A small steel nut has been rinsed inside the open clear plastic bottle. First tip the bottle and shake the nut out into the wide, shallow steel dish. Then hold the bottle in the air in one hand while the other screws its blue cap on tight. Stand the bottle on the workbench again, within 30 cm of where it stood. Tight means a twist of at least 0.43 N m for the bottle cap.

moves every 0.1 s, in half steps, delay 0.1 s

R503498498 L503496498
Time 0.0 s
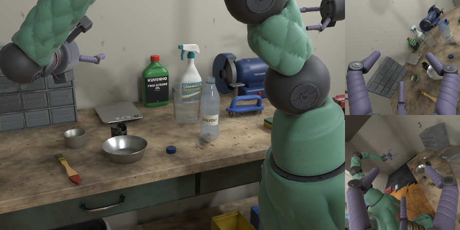C521 R601532553403507476477509597102e669477497 L443545479523507597592531476102e494483408

R501500497
R497506499
R487526501501504502500
R473552502501506502500
R458580504502510503500
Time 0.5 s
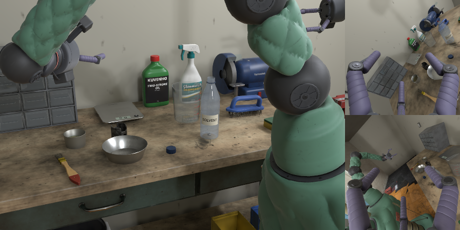C521 R599535554403507477478508597102e669478499 L443545479523507597592531476102e494483408

R446602504504512502500
R439616506504514502500
R436622505504516502500
R436624505504516502500
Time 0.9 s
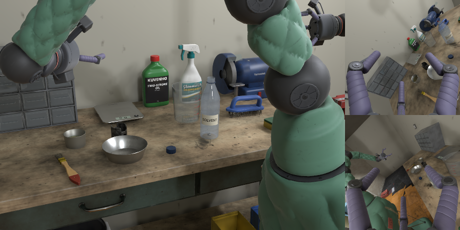C521 R590551555402505483484506598102e667484507 L443545479523507597592531476102e494483408

R436626505504516502500
R436626505504516502500
R436626505504516502500
R436624505504516502500
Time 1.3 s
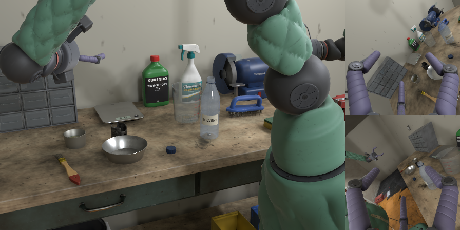C521 R580571556400504491491504600102e662496517 L443545479523507597592531476102e494482408

R436624505504516502500
R436624505504518502500
R436626505503518501500
R436624505504516502500
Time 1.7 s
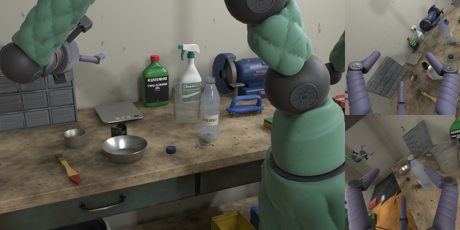C521 R569590557400502500500502600102e656511526 L443545479523507597592531476102e494482408

R434624506504516502500
R431624505504516502500
R428620507502516503500
R425606507501514502500
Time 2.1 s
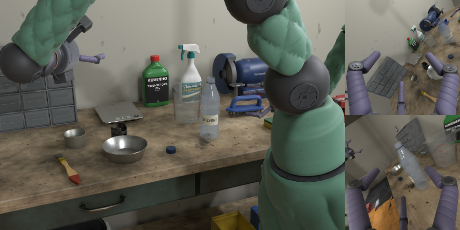C521 R559609558400501507507501600102e647528533 L443545479523507597592531476102e494482408

R426586508501510502500
R439560506
R456534505
R474516504 L503496498
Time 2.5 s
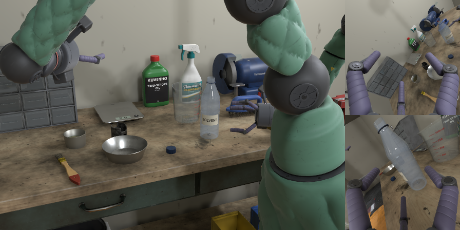C521 R548621559401500511511500599102e638540535 L443545479523507597592531476102e494482408

R489504502
hold
hold
hold
hold
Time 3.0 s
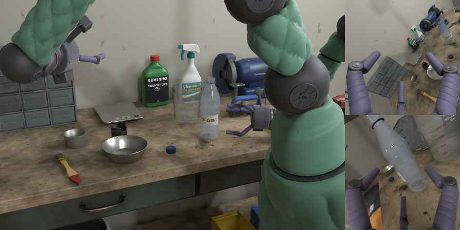C521 R546622560401500512512500599102e637541535 L443545479523507597592531476102e494482408

hold
R503494498
R506492499
hold
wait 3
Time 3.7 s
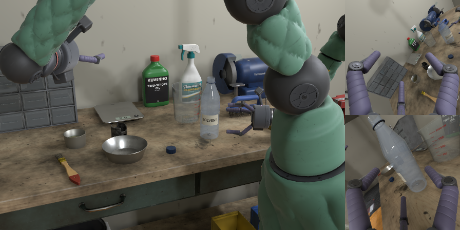C521 R547621560401500512512500599102e637541535 L443545479523507597592531476102e494482408

R497498499
R490498499
R472500500
R454500501
R438500504
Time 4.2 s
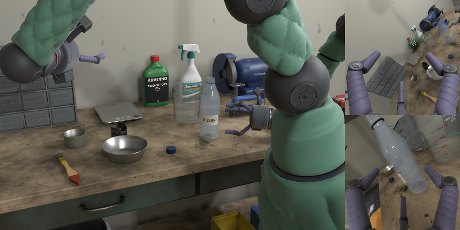C521 R544622560401500511511500599102e635541535 L443545479523507597592531476102e494482408

R428498507
R425498507
R429496509
R445496505
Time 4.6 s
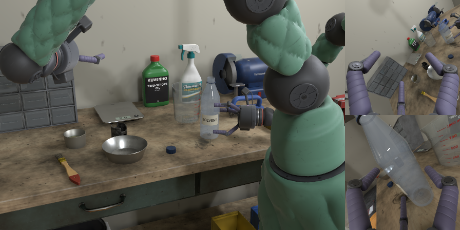C521 R532622561401500511511500599102e626543535 L443545479523507597592531476102e494482408

R463496503
R480496502
hold
hold
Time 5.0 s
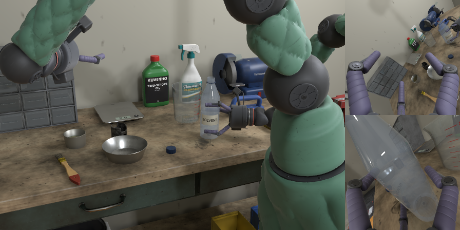C521 R527622562401500512512500599102e622544534 L443545479523507597592531476102e494482408

R501496497500500500477
hold
hold
hold
hold
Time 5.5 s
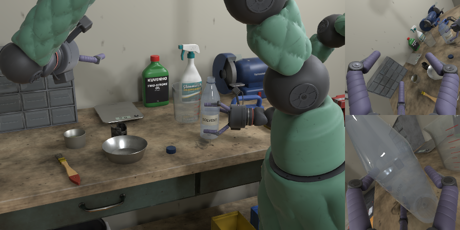C521 R527622562401500512512500599094e622544534 L443545479523507597592531476102e494482408

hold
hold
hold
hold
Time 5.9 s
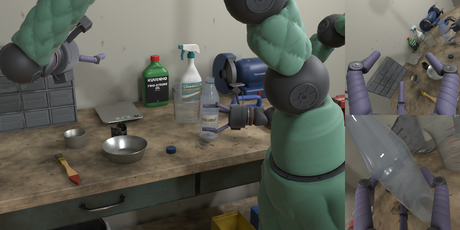C521 R527622562401500512512500599086e622543534 L443545479523507597592531476102e494482408

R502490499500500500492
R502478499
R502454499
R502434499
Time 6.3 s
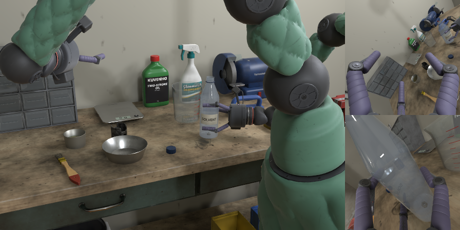C521 R527620562401500512512500599086e622541534 L443545479523507597592531476102e494482408

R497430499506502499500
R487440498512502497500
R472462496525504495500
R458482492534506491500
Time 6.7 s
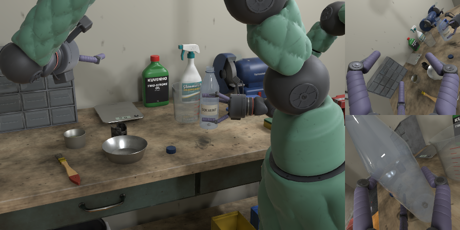C521 R525611562401501513513495599089e622533532 L443545478523507597592531476102e494482408

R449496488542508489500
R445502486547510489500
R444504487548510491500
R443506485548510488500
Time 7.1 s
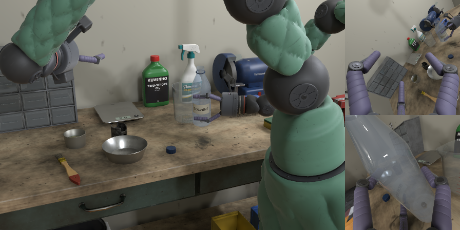C521 R517611560402503518516472595089e615533529 L443545479523507597592531476102e494482408

R440506489548510488500
R439506491548510488500
R438506497548510488500
R436506501548510488500
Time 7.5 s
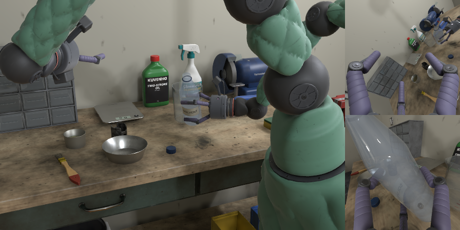C521 R507612559403504523518448583086e607535526 L443545479523507597592531476102e494482408

R434504506548510488500
R433506509548510488500
R431504513550510490500
R430504515548510488500
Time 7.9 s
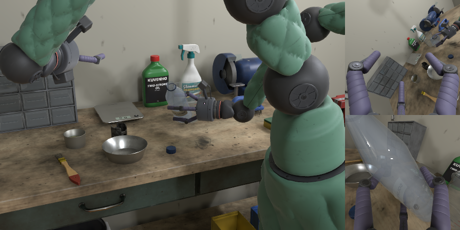C521 R496614560404503529518427566085e599539522 L443545479523507597592531476102e494482408

R427504522548510488500
R426504525548512488500
R426504527548512488500
R427504529550512490500
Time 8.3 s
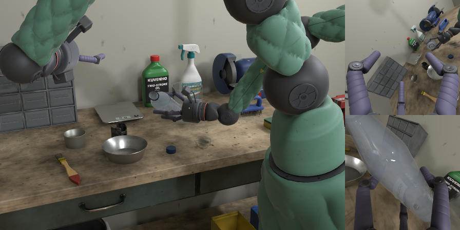C521 R485615564406501535515412544085e591545518 L443545479523507597592531476102e494482408

R431504524547510489500
R440502521541508490500
R456500512530506492500
R473498509520504495500
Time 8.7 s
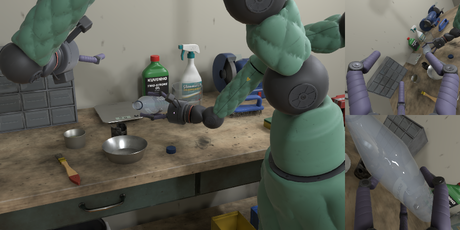C521 R475616567408498539512403523085e584554515 L443545479523507597592531476102e494482408

hold
hold
R500496500
hold
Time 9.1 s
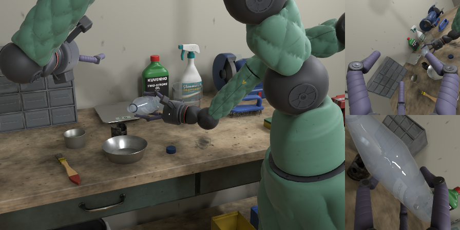C521 R473616568408497539511402518085e583555514 L443545479523507597592531476102e494482408

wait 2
R503496498506502499500
R504496500512502497500
R505496497525504495500
R505496497534504491500
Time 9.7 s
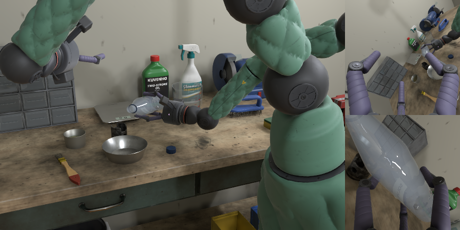C521 R473616568408497540510402515085e583556514 L443545479523507597592531476102e494482408

R505496493542504489500
R504494491547504489500
R502492487547504489500
R501490486544504488500
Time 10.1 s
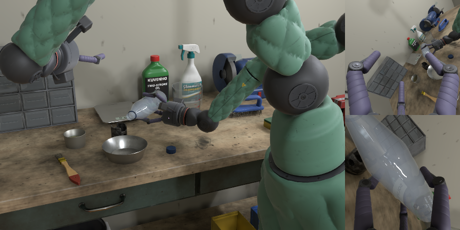C521 R473616567409493541505400493085e583558513 L443545479523507597592531476102e494482408

R500488484538502489500
R501488486532502491500
R500488488526500494500
R500488488522500494500
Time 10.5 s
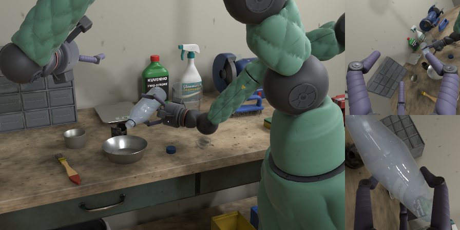C521 R472615565409490540499404474085e582559511 L443545479523507597592531476102e494482408

R500488488522500494500
R500486488522500494500
R500486488522500494500
R500484488520500495500
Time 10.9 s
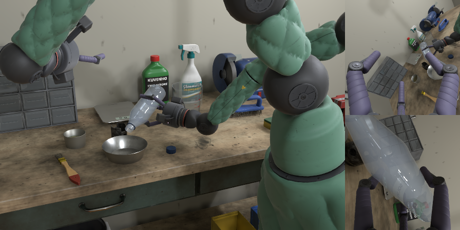C521 R472614564409488539496407462085e582558511 L443545479523507597592531476102e494482408

R499484487519500493500
R498484485519500493500
R497484483521500492500
R496482481524500493500
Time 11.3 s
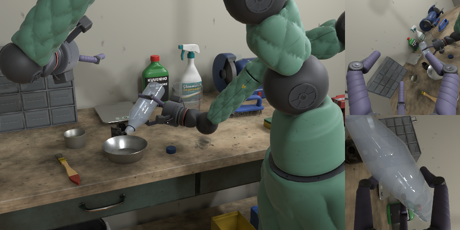C521 R471612562408488538493412453085e582557510 L443545479523507597592531476102e494482408

R495478480527498491500e494486501
R492474475532498491500
R491472468535498489500
R490470467537498488500
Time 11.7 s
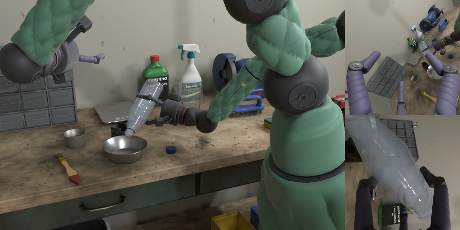C521 R470610559407487535489420441085e581554510 L443545479523507597592531476102e494482408

R492474470531498489500
R494476478524498490500
R500474488
R504468500508500498500
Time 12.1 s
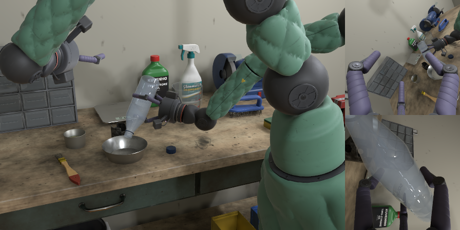C521 R468607555406487532485432429085e581551509 L443545479523507597592531476102e494482408

R504482500
R501502495
R502500496
R504488502
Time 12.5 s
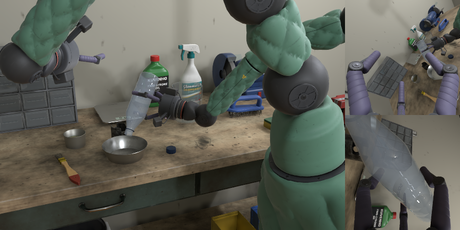C521 R469605555406487532485433427085e581550509 L443545479523507597592531476102e494482408

R504488502
R501506495
R499516491
hold
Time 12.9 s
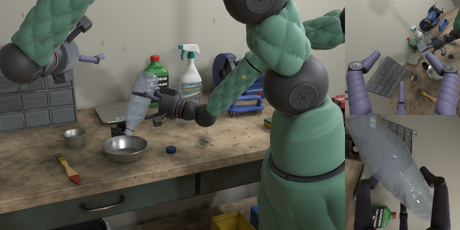C521 R469605555406487532485433427085e581550509 L443545479523507597592531476102e494482408

hold
hold
hold
R504496500498500501500 L503496498498500504500
R503496498494498501500 L503498498495500507500
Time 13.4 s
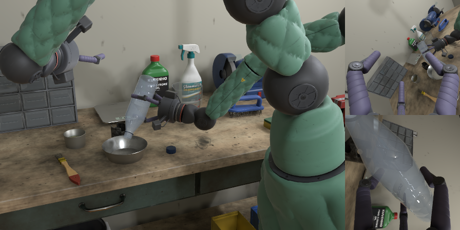C521 R468606554406487532485433427085e581551509 L443545479523507597592531476102e495482408

R503496498483496503500 L503498498487498517500
R505496497474494506500 L504502500477498525460
R510496497465494507500 L509508504471496533460
R515498494458494508500 L515516510467498538460
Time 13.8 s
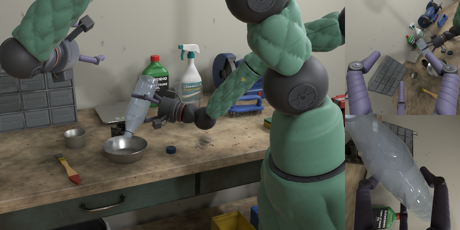C521 R468606554406488531487427433085e581550509 L443545479521516596589537474102e498479408

R525498495457492509500 L525530518463500540500
R535498496457492509500 L534542526462502541500
R546498499457492509500 L541552534460502539460
R552498497457492509500 L547558540460504539474
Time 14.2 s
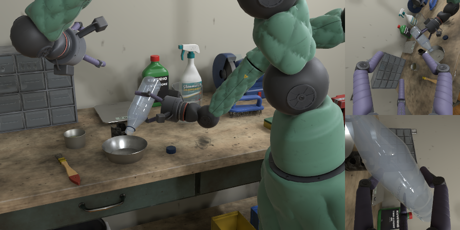C521 R472607554405490530493413451085e584547511 L446551482516537592581549466074e506474409

R557498499455492510500 L549560541460506539500
R561500497455492510500 L549562541460508539500
R561500497455492510500 L548562539459510538500
R561500497457492509500 L550562538458510536500
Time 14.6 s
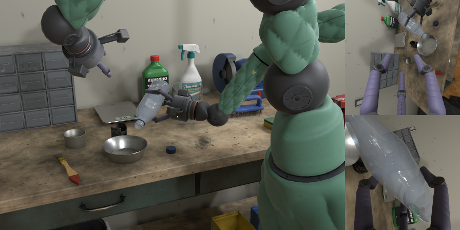C521 R480607553404493529499404472085e589542514 L453560488509558581569556453058e511470410

R559500498457490509500 L550562538457512534500
R559502498457490509500 L551562540457514534500
R558500501455490510500 L549562541456514532500
R558498503455492510500 L548560539458516531500
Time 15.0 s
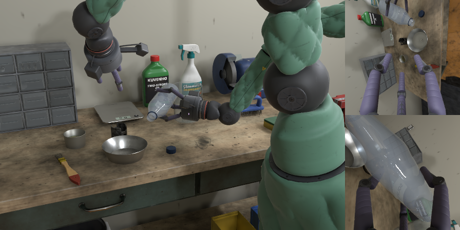C521 R489608553403494526504400495085e595539518 L460571494502575566555554437058e514469413

R555498503457492509500 L546554538459516529500
R553500504461492509500 L543550537462516527500
R549500504461492509500 L542548536463516524500
R550500506461494509500 L542550536462518522500
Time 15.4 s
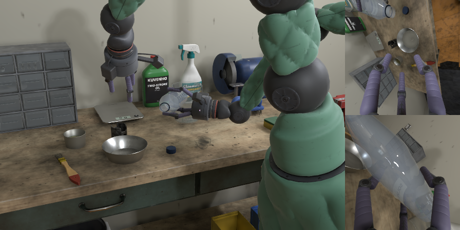C521 R497608554403495523509402518085e601537521 L467580500495587548542546422058e512470419

R551498507458492508500 L543552537462518522500
R556500509457492509500 L548558542466522522500
R560500511452490509500 L550562545470526520500
R562500515450492510500 L556568548480530517500
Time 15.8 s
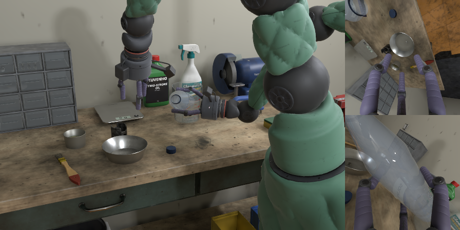C521 R504609555402496520512409539085e606536524 L474589506489594532529533410058e509473430

R561498517449490511500 L557568550486532515500
R562498522449490511500 L558570552493534511500e493548571
R561500525449490511500 L561570552494536510500
R558500528449490511500 L559570553496536509500
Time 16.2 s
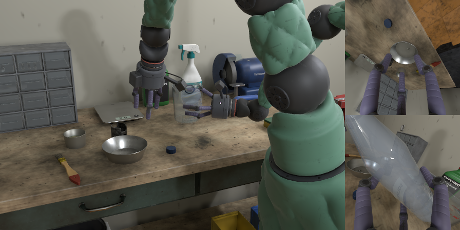C521 R513609558401495516514423563085e613536528 L482600514487596526511527404058e507480440

R558500531449490511500 L561574552496536509500
R556500532446490511500 L561580552497536511500
R556500532448490510500 L558588552497536511500
R555500526450490510500 L556594548496534509500
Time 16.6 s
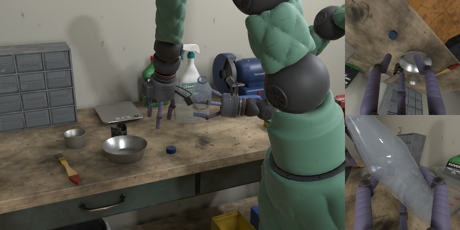C521 R521609563401493513514444582085e619538532 L490612523487596526491525404058e508488451

R549500520458492508500 L549588541496528509500
R536500514469494507500 L536568530497520506500
R523498507481496504500 L525542518500514504500
R513496502490498503504
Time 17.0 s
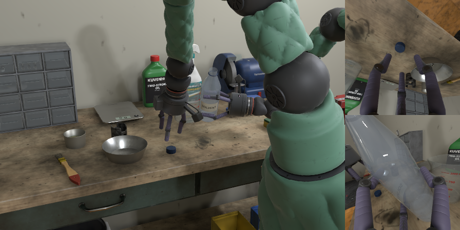C521 R528610566401492510513464592085e624539534 L497625529486596525476522405058e509497460

hold
hold
R502496499 L502498499500500500500
L502498499
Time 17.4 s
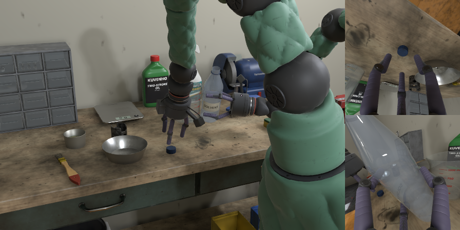C521 R529610567401491510513467593085e624539534 L498626530486595527474522406058e509498461

hold
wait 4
L502496496
R499496498 L504494495
hold
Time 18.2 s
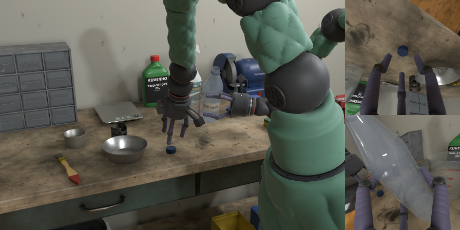C521 R529610567401491510513467593085e624539534 L498626530486596526474522406058e509498461

hold
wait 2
L502498499497500499500
L500498500494500497500
L499502503487500494500
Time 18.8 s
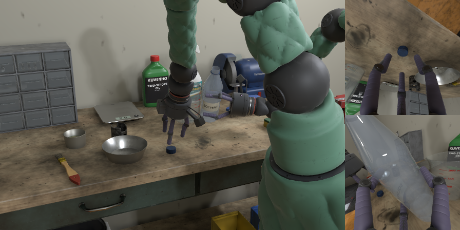C521 R529610567401491510513467593085e624539534 L498626530487596526474522406058e509498461

L497508506481500491500
L498520508477500488500
L498532508474500487500
L500540507473500486500
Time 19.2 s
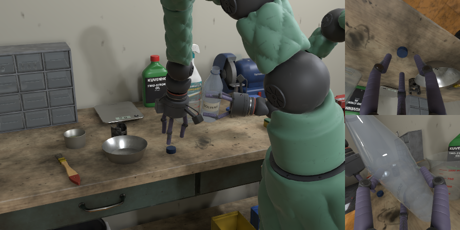C521 R529610567401491510513467593085e624539534 L498628531491598516475514404058e506500467

R502496496 L500544507473500486500
L500546504477500488500
L502544503483500491500
L501534502
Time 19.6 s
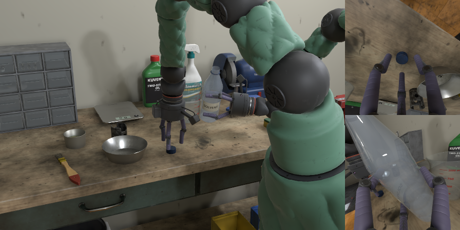C521 R529610567401491510513467593085e624539534 L497635532498600503475502403058e504508475

L502522499
hold
hold
L502500499500500500500
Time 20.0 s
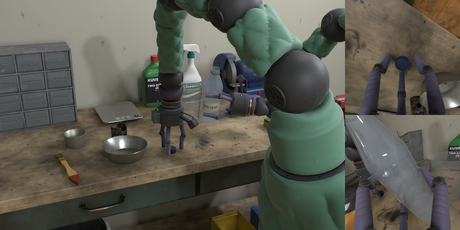C521 R529610567401491510513467593085e624539534 L497639532500600500475500403058e503510476

L502498499500500500460
L502498499500500500460
L502496499500500500460
hold
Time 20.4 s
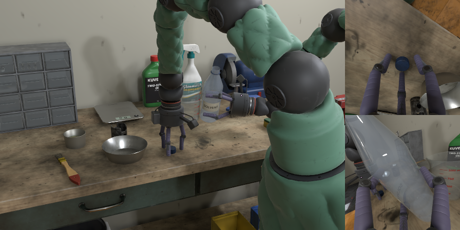C521 R529610567401491510513467593085e624539534 L497640532500600500475500403053e503511477

L501496497500500500460
L501496497500500500468
hold
hold
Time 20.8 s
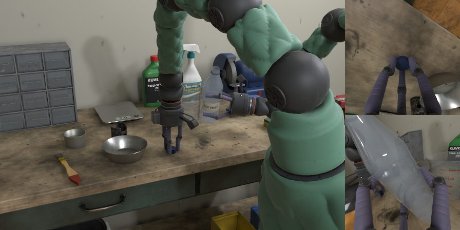C521 R529610567401491510513467593085e624539534 L497639532500600500475500403031e503511477

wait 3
R502498499500500500490 L504488500
L507476500500498500500
L513444502503494501500
L517412502504486500500
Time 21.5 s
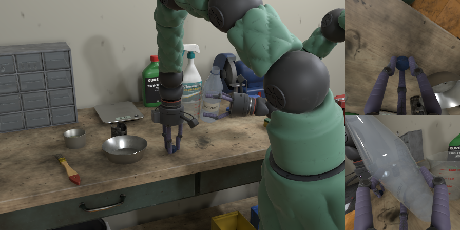C521 R529610567401491510512467593085e624539534 L498637532500600500476500403031e504509476

L524382502507474500500
L529364502510464501500
L532356502512456500500
L532352502513454499500
